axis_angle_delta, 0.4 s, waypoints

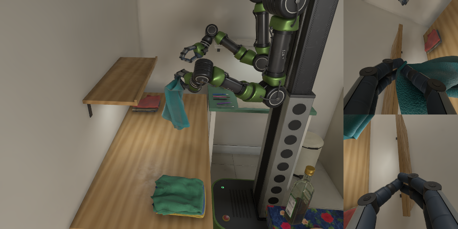R 463 -169 438, 79 57 -22, 27 0 96, 0, tips 0 -4 145, 12 3 146, -12 4 147. L 467 136 437, 55 -82 -16, -28 1 -96, 0, tips 0 7 145, 12 -4 146, -12 -5 147. Base. Camera 398 1243 891, 8 -86 -51, -100 -9 -1

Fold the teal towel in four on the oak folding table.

right position: -0.3 -0.2 -0.1; rotation: 0.38 0.61 0.70 0.2; thumb: 0.0 0.1 -0.1; index: 0.0 -0.1 -0.1; middle: 0.0 -0.1 -0.1
left position: -0.3 0.1 -0.1; rotation: -0.43 0.17 -0.89 0.8; thumb: 0.0 -2.5 -1.4; index: 0.0 1.8 -0.9; middle: 0.0 2.1 -1.1
base: 0.0 0.0 0.0
